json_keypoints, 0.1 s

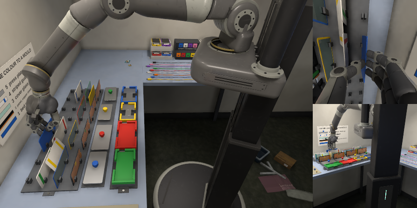R 730 305 78, 16 7 -98, 91 38 17, 0, tips 0 -10 176, 30 11 178, 0 12 178, -30 12 178. Base. Camera 82 784 712, 24 -77 -59, -95 -32 4
{"arm": {"points": [711.2, 296.9, 196.6, 721.2, 301.4, 76.6, 739.4, 309.0, 80.1], "thumb": [0.0, -9.9, 175.9], "index": [30.3, 11.3, 178.4], "middle": [0.0, 11.6, 177.9], "ring": [-30.3, 11.6, 177.7]}, "base": [0.0, 0.0, 0.000]}

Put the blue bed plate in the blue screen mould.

{"arm": {"points": [711.2, 297.1, 199.8, 721.4, 301.5, 79.9, 739.5, 309.2, 83.4], "thumb": [0.0, 1.7, 170.1], "index": [30.3, 3.3, 175.4], "middle": [0.0, 6.1, 175.4], "ring": [-30.3, 6.5, 175.3]}, "base": [0.1, 0.0, 0.000]}
